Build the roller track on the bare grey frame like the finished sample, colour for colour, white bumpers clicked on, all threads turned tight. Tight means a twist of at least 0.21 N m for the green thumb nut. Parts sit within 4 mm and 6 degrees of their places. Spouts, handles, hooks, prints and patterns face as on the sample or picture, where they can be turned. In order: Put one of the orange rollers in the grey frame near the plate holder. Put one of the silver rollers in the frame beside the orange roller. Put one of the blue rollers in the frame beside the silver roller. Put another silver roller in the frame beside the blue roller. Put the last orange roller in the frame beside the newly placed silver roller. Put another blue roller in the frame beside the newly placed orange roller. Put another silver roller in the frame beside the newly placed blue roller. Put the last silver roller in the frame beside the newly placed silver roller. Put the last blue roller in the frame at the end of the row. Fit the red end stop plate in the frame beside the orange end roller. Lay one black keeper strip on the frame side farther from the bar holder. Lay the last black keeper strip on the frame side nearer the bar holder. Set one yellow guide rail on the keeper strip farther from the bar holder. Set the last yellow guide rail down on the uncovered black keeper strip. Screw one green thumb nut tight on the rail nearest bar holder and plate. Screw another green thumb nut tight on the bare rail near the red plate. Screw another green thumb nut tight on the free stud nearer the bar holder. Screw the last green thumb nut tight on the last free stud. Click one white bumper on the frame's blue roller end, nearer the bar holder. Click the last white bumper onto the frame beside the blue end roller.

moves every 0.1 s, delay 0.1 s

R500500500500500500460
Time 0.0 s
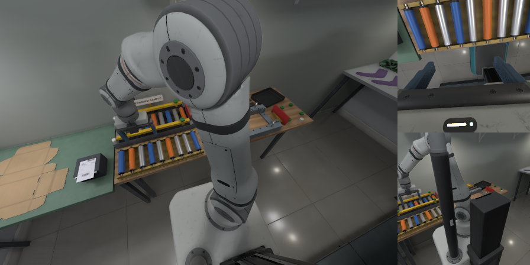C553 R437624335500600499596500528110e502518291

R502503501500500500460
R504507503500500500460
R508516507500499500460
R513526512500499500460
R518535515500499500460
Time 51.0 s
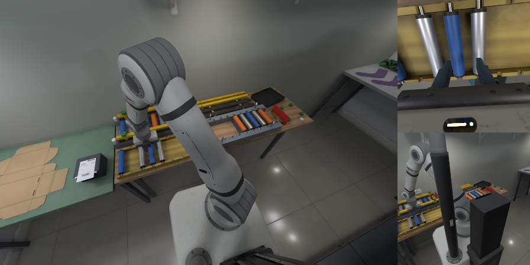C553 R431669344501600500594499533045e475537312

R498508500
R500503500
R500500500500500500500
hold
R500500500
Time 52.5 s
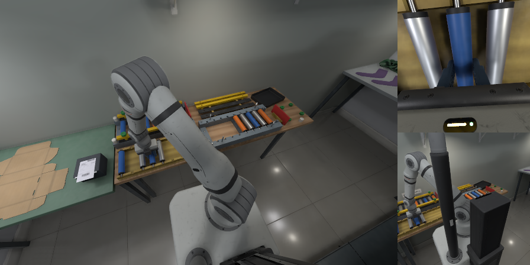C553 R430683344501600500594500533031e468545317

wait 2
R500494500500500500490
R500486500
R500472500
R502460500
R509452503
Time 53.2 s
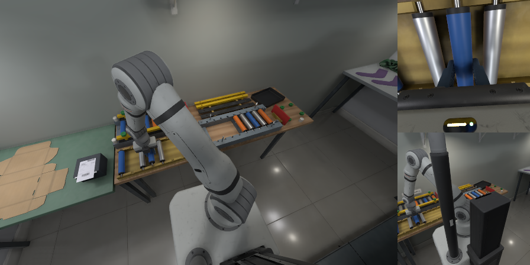C553 R430673344500600500594500533031e473539313

R519453507
R533466514
R544482518
R550493520
R551498520
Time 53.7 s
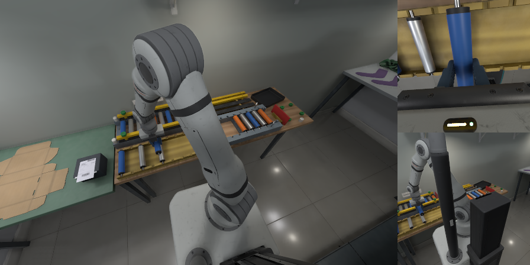C553 R448658351500600499594500533031e490528310

R552500521
R552500521
R553500521
R552500520
R552500521
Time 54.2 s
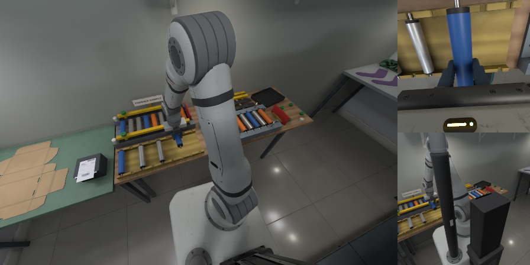C553 R475658362500600499594501533031e503526315

R552500521
R552500521
R552499521
R552499522
R552500522
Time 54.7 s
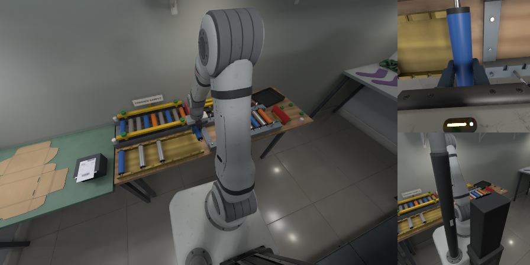C553 R501658373499600499594501533031e515525319

R552501521
R552500521
R553499521
R553500521
R552501521
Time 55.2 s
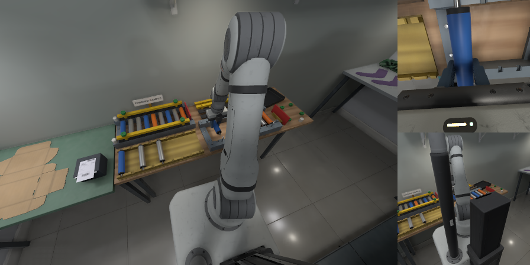C553 R528658384499600499594501533031e528528325

R552500522
R552501522
R550505520
R541516516
R530525512
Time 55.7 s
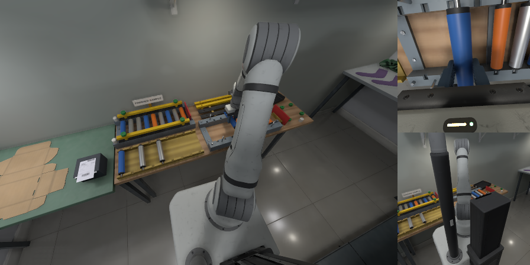C553 R554661394499600499594501533031e540535333

R516525507
R506518503
R500509500
hold
hold
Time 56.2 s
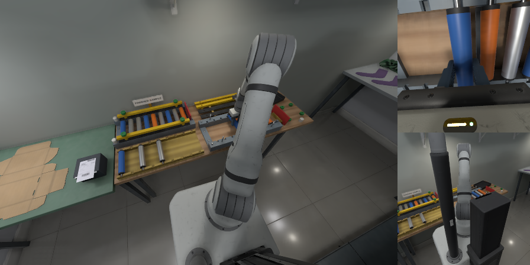C553 R558669396500600499594500533031e543540339

R500499500
R500500500
R500506500
R500512500
R500518500
R500519501
R500516500
